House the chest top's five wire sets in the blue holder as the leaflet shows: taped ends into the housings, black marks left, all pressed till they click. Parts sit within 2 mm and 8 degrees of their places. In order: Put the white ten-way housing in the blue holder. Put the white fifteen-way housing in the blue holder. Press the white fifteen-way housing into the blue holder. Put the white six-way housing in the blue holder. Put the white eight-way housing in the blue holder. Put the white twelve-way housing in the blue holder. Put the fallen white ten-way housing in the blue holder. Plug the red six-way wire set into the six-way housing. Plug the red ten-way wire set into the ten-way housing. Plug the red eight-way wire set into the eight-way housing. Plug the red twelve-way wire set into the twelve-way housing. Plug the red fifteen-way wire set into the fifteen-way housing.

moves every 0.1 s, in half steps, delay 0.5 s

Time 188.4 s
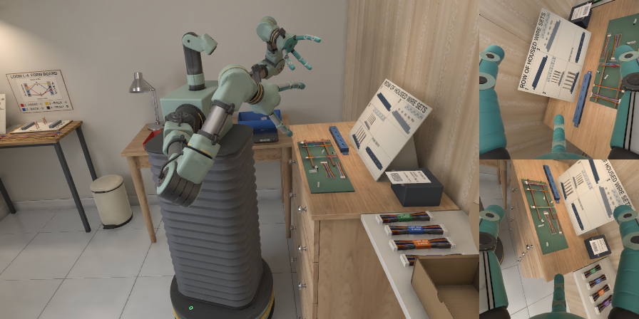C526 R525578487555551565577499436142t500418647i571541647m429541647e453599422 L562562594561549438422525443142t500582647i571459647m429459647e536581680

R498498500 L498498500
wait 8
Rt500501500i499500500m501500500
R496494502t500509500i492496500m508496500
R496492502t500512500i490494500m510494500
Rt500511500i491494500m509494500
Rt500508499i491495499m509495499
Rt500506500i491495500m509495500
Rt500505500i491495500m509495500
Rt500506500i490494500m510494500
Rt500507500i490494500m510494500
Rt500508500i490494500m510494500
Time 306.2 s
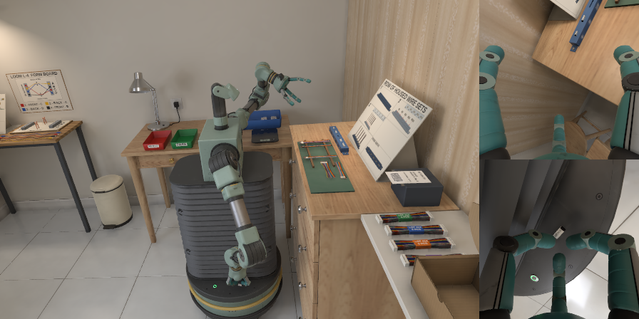C526 R471826555502597526491526404019t500486638i516510633m484510632e491721493 L566620662575549456439525425142t500582647i571459647m429459647e519639738

R498506498500510498500
R498506498500512500500
hold
hold
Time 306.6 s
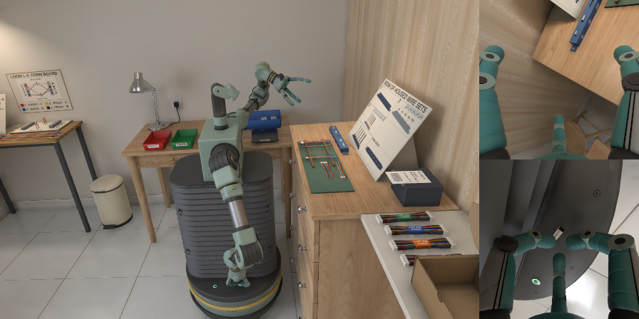C526 R471827555504597526485526405019t500486638i516510633m484510632e488722493 L566620662575549456439525425142t500582647i571459647m429459647e519639738

R500500500
hold
hold
hold
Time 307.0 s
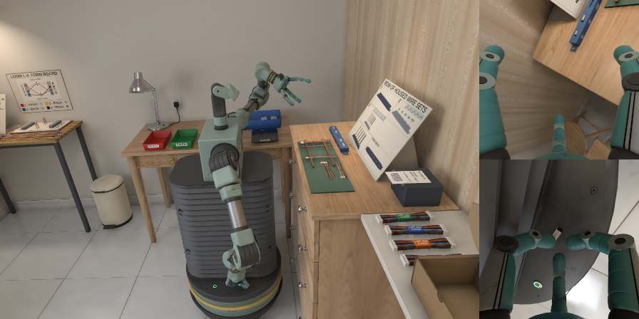C526 R471828554506597525480526406019t500486638i516510633m484510632e486723493 L566620662575549456439525425142t500582647i571459647m429459647e519639738

hold
hold
Rt500490501
hold
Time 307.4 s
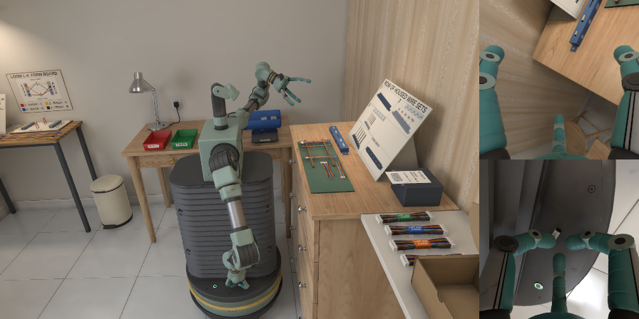C526 R471829554506597525477526406019t500486638i516510633m484510632e485723493 L566620662575549456439525425142t500582647i571459647m429459647e519639738

hold
hold
hold
hold
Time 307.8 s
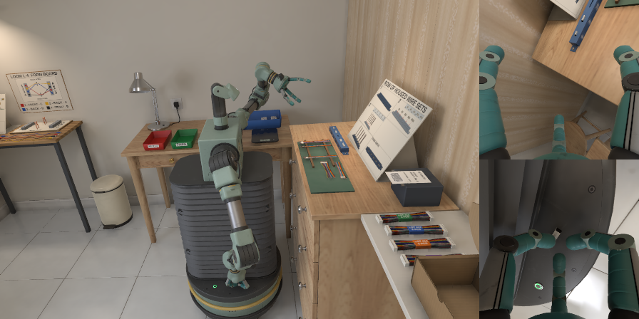C526 R471829554506597525477526406019t500486638i516510633m484510632e485723493 L566620662575549456439525425142t500582647i571459647m429459647e519639738

Rt500500499
hold
hold
hold
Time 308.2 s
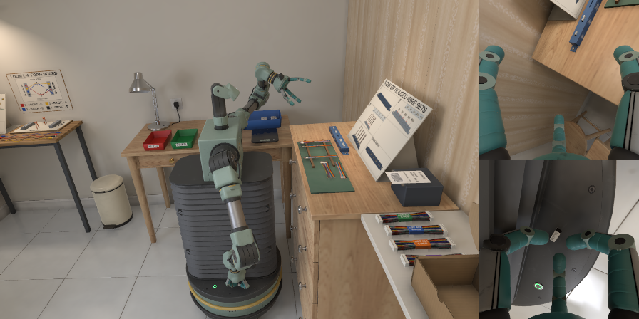C526 R471829554506597525477526406025t500476639i516510633m484510632e485723493 L566620662575549456439525425142t500582647i571459647m429459647e519639738

hold
R497500494498500500500
R497502490494500501500
R494504485492500501500
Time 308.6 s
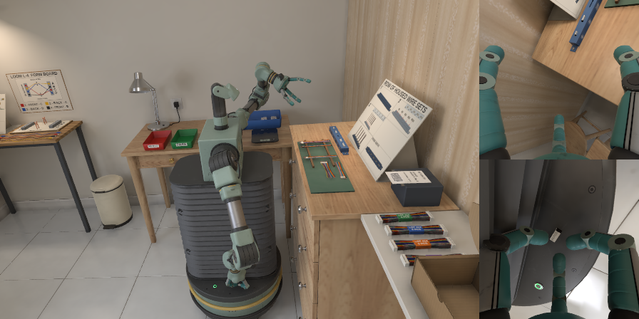C526 R471829554506597525477526406025t500476638i516510633m484510632e485723493 L566620662575549456439525425142t500582647i571459647m429459647e519639738

R496506484490500501500
R494506483490500501500
R496506484490500503500
R497504488492500503500
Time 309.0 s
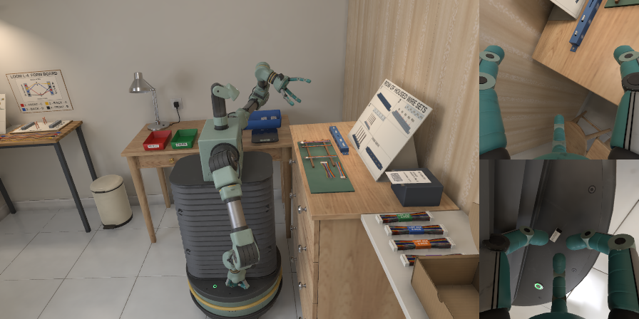C526 R471829554506597525477526406025t500476638i516510633m484510632e485723493 L566620662575549456439525425142t500582647i571459647m429459647e519639738

hold
hold
hold
hold
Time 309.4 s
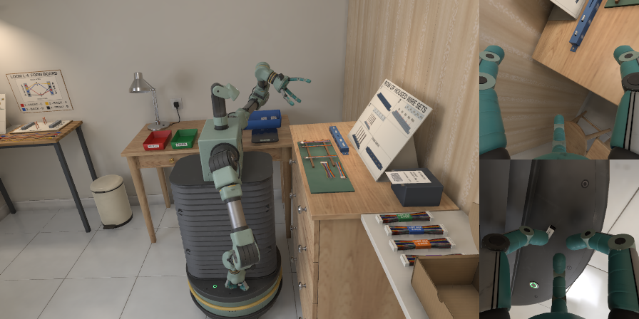C526 R470830552505598520477521405025t500476638i516510633m484510632e486723494 L566620662575549456439525425142t500582647i571459647m429459647e519639738

Rt500484502
Rt500483503
Rt500483502
hold
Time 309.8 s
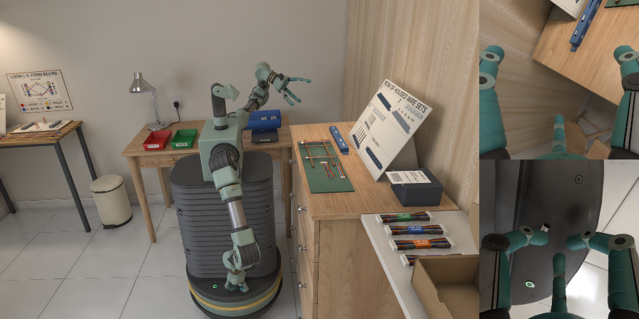C526 R470831550504598517477518404025t500476638i516510633m484510632e486723494 L566620662575549456439525425142t500582647i571459647m429459647e519639738

hold
hold
hold
Rt500501499
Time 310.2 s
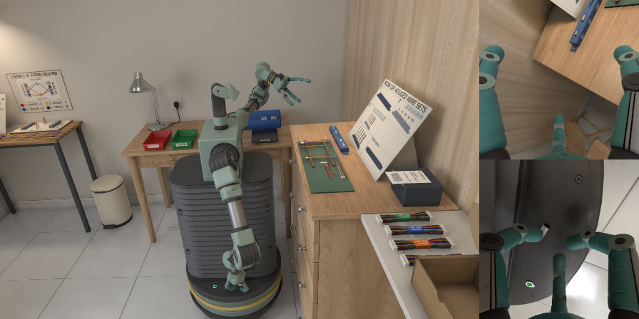C526 R470831550504598517477518404033t500464640i516510633m484510632e486723494 L566620662575549456439525425142t500582647i571459647m429459647e519639738

hold
hold
hold
hold
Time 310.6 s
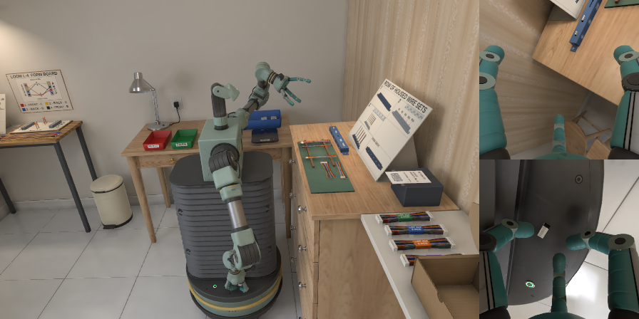C526 R470831550504598517477518404038t500456641i516510633m484510632e486723494 L566620662575549456439525425142t500582647i571459647m429459647e519639738

hold
hold
hold
hold
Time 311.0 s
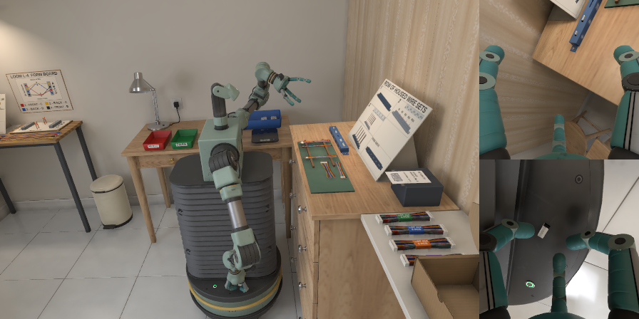C526 R470831550504598517477518404038t500457640i516510633m484510632e486723494 L566620662575549456439525425142t500582647i571459647m429459647e519639738

hold
R498502500498500500500
R498506500494500501500
R500508502492500501500
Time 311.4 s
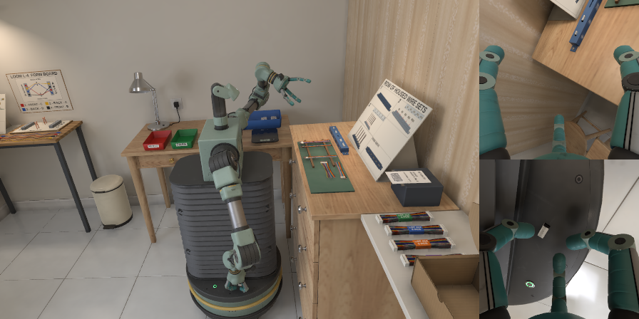C526 R470831550504598517477518404038t500457640i516510633m484510632e486723494 L566620662575549456439525425142t500582647i571459647m429459647e519639738

R500508502490500501500
R500506500
hold
hold
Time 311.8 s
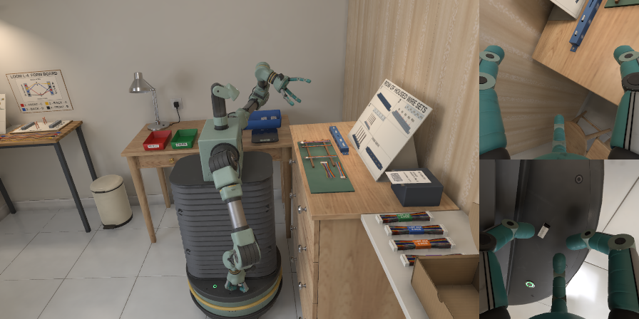C526 R470831550504598517477517404038t500457640i516510633m484510632e486723494 L566620662575549456439525425142t500582647i571459647m429459647e519639738

hold
hold
hold
R500502500 L498500500
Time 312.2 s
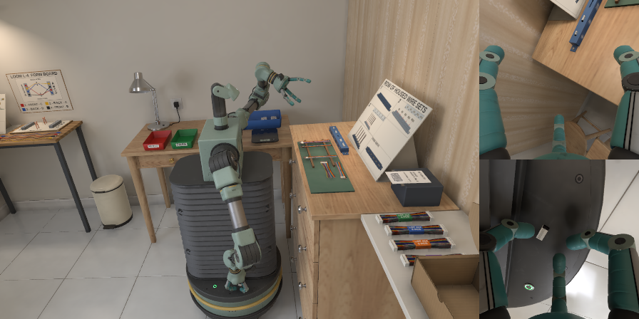C526 R470832550503599513477513404038t500457640i516510633m484510632e487725497 L566620662575549456439525425142t500582647i571459647m429459647e519639738

R500504500 L498502500
hold
hold
hold
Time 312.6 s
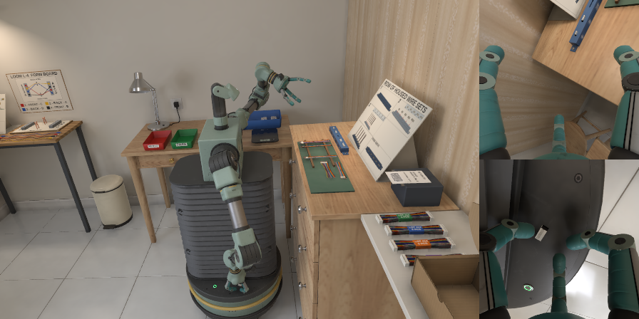C526 R470833550503599512477512404038t500457640i516510633m484510632e487725497 L566620662575549456439525425142t500582647i571459647m429459647e519639738

Rt500497501
Rt500513498 L498498498
Rt500520499
Rt500518500
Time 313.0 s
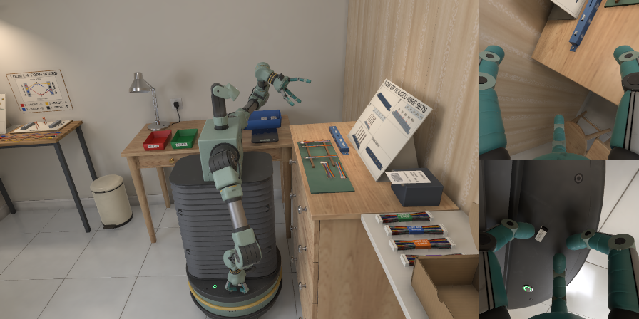C526 R470833550503599512477512404038t500457640i516510633m484510632e487725497 L566620662575549456439525425142t500582647i571459647m429459647e518639738

Rt500516499
Rt500517497
Rt500519494
Rt500517495
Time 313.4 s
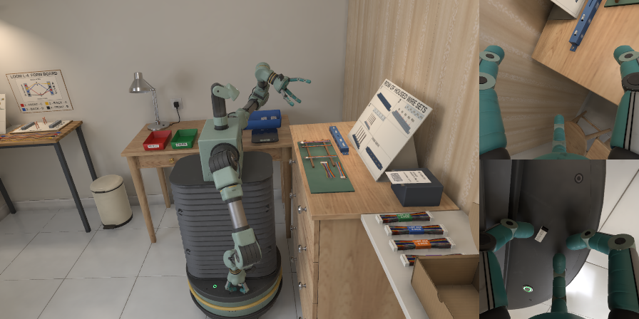C526 R470833550503599512477512404037t500458640i516510633m484510632e487725497 L566620662575549456439525425142t500582647i571459647m429459647e518639738

Rt500509499
Rt500502502
Rt500498504
Rt500496504
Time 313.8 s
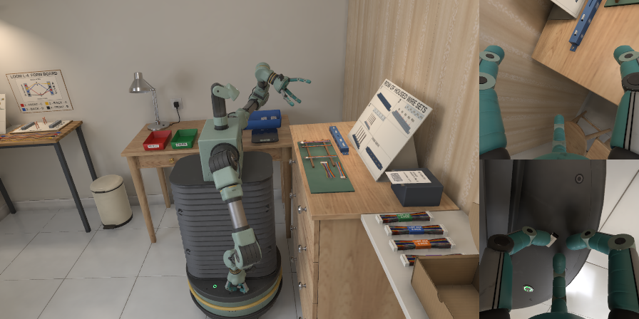C526 R470833550503599512477512404021t500482638i516510633m484510632e487725497 L566621662575549456439525425142t500582647i571459647m429459647e518639738

Rt500494503
Rt500492503
Rt500492502
R500498502t500485496i500499500m501499500
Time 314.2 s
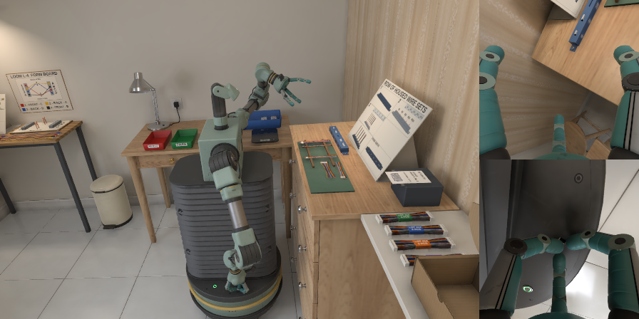C526 R470833550503599512477512404011t500498635i516510633m484510632e487725497 L566621662575549456439525425142t500582647i571459647m429459647e518639738

R500496504t500480495i503501499m498501500
R500492504498500500500t500487495
R500488502496500500500t500496499i503501500
R498486498492500503500t500502501
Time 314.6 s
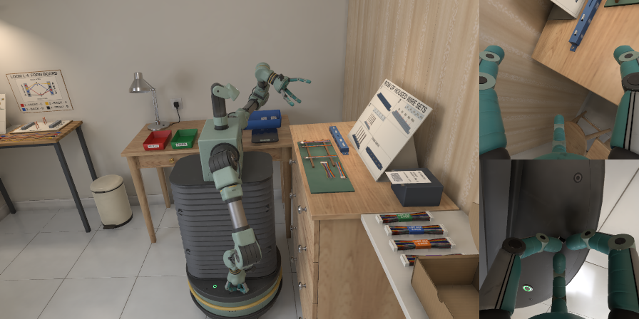C526 R470833550503599512477512404013t500494636i516510633m484510632e487725497 L566621662575549456439525425142t500582647i571459647m429459647e518639738

R498484496490500503500
R498484496490500503500
R500484496490500501500
R500488496492500501500
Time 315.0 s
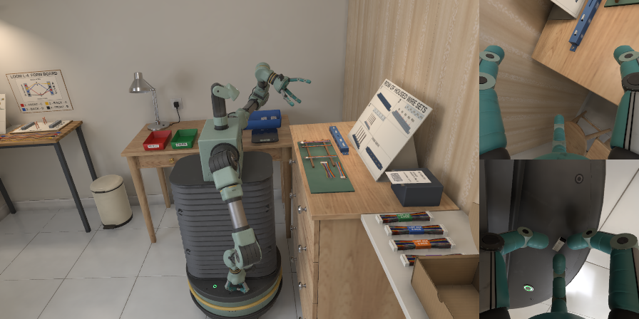C526 R470833550503599511477512403027t500476631i518510632m483510632e487725497 L566621662575549456439525425142t500582647i571459647m429459647e518639738

R500492498494500501500
hold
hold
hold
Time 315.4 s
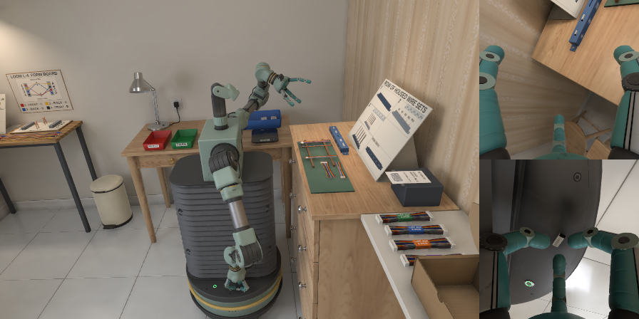C526 R469830550501600507476507403027t500478633i519510633m482511633e488725497 L566621662575549456439525425142t500582647i571459647m429459647e518639738

hold
hold
hold
hold
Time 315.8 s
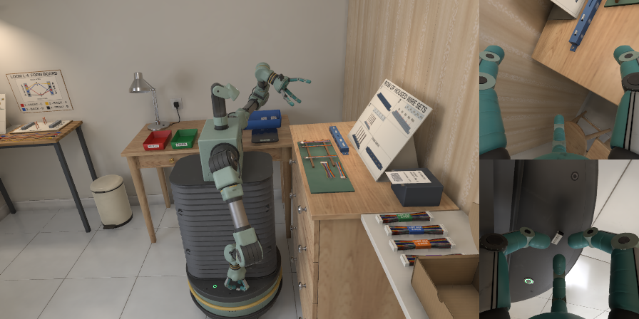C526 R469829550501600504477504403027t500479633i519510633m482511633e489725498 L566621662575549456439525425142t500582647i571459647m429459647e518639738

hold
hold
hold
hold
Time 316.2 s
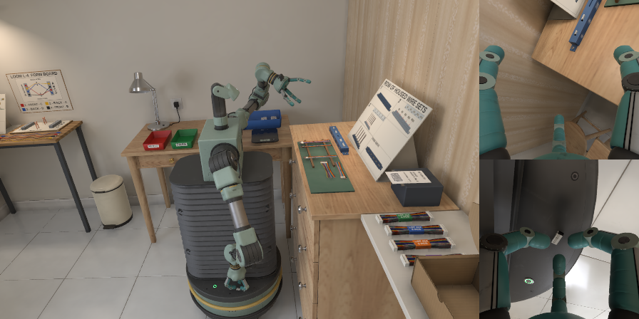C526 R470829550501600504477504403027t500479633i519510633m482511633e489725498 L566621662575549456439525425142t500582647i571459647m429459647e518639738

hold
hold
hold
hold
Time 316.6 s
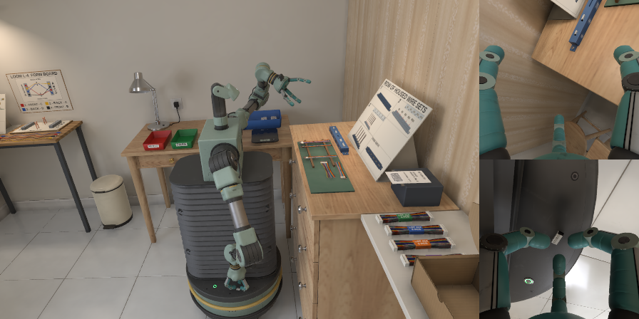C526 R470829550501600504477504403027t500479633i519510633m482511633e489725498 L566621662575549456439525425142t500582647i571459647m429459647e518639738

R498506498
R498512496498500500500
R496516497
R496516499496498500500
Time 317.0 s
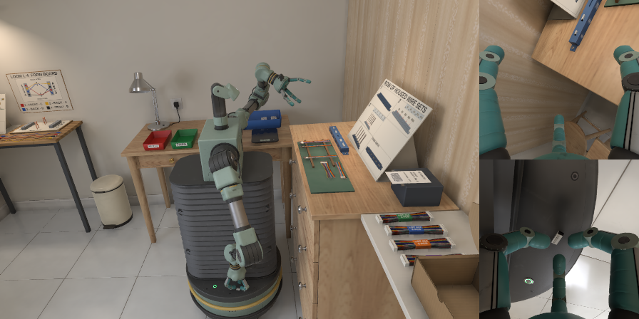C526 R469829550501600504477504403027t500479633i519510633m482511633e489725498 L566621662575549456439525425142t500582647i571459647m429459647e518639738

R498514498
R498512500
R500508500500500500500
hold
